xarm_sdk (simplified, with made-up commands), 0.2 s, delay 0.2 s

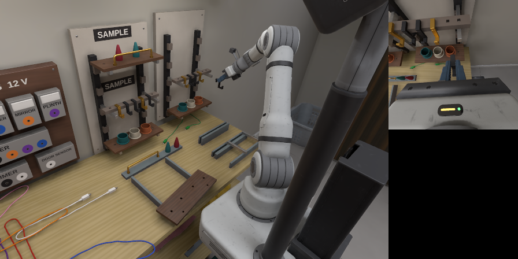R 625 -372 307, 69 9 -72, 12 -99 -1, 11. Base. Camera -169 586 793, 59 -59 -55, -67 -74 8
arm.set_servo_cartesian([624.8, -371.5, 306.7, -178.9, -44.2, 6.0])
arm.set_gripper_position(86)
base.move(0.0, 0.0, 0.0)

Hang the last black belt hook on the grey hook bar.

arm.set_servo_cartesian([699.6, -355.6, 350.6, -180.3, -44.1, 5.3])
arm.set_gripper_position(1)
